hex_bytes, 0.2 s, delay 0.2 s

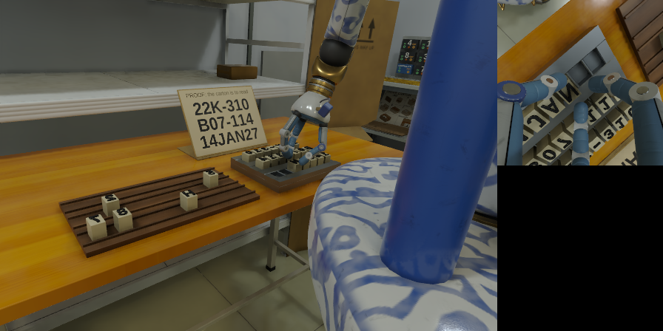R 116 249 711, -32 92 -21, -87 -20 46, 32, tips 0 -25 146, 17 9 143, -23 14 146. Base. Camera 315, 2 37 93, 100 -5 0

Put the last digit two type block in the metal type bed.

9BE9318BD800800800B6680080080080880E812800800800800800800
